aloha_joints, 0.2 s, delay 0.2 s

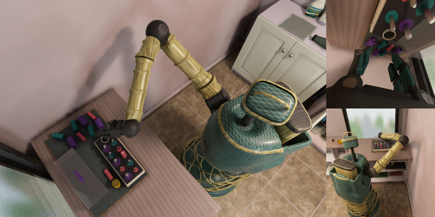R joints 140 33 51 119 81 81 -51, 726 -184 164, 56 -41 -72, 73 65 19, 55. Torso joints 413. Base. Camera 571 294 1212, -14 -45 -88, -97 25 3
[2.449, 0.583, 0.893, 2.081, 1.418, 1.422, -0.885, 0.49, 0.413, 0.000, 0.000, 0.000]

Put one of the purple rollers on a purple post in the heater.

[2.393, 0.665, 0.866, 1.942, 1.542, 1.406, -0.874, 0.49, 0.413, 0.000, 0.000, 0.000]
